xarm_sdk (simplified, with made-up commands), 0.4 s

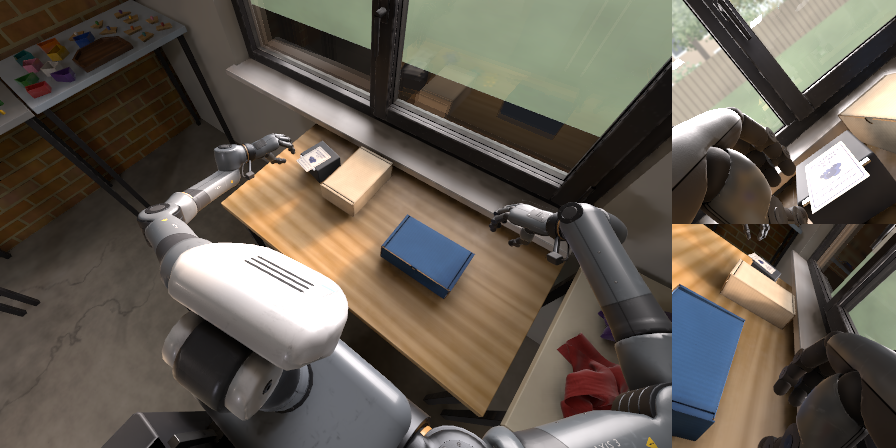R 649 -144 924, 3 12 -99, 28 95 12, 40, tips 17 19 123, 26 75 124, 6 75 125, -15 75 121. L 544 601 861, 51 -13 -85, -82 20 -53, 29, tips 17 -24 123, 26 -70 125, 6 -70 125, -15 -71 121. Base. Camera 86 -89 1672, 36 38 -85, 63 -77 -7
right.set_servo_cartesian([648.8, -144.0, 924.5, 173.2, -0.4, 163.9])
right.set_gripper_position(352)
right.move_thumb(16.8, 18.8, 123.2)
right.move_index(26.1, 74.9, 124.5)
right.move_middle(5.6, 75.2, 124.6)
right.move_ring(-15.1, 75.1, 120.8)
left.set_servo_cartesian([544.4, 600.7, 861.5, -148.0, -0.4, -103.8])
left.set_gripper_position(260)
left.move_thumb(16.9, -24.0, 123.2)
left.move_index(25.6, -69.8, 124.6)
left.move_middle(5.6, -69.9, 124.7)
left.move_ring(-14.7, -70.7, 121.1)
base.move(0.0, 0.0, 0.0)

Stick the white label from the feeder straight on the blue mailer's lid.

right.set_servo_cartesian([649.0, -143.7, 924.3, 173.2, -0.4, 163.9])
right.set_gripper_position(354)
right.move_thumb(16.9, 18.5, 123.3)
right.move_index(25.9, 75.3, 124.6)
right.move_middle(5.6, 74.7, 124.2)
right.move_ring(-15.5, 75.4, 120.8)
left.set_servo_cartesian([548.9, 583.6, 839.5, -137.7, -0.2, -103.8])
left.set_gripper_position(218)
left.move_thumb(16.9, -29.0, 122.2)
left.move_index(25.6, -66.8, 123.6)
left.move_middle(5.6, -67.9, 123.7)
left.move_ring(-14.7, -68.7, 121.1)
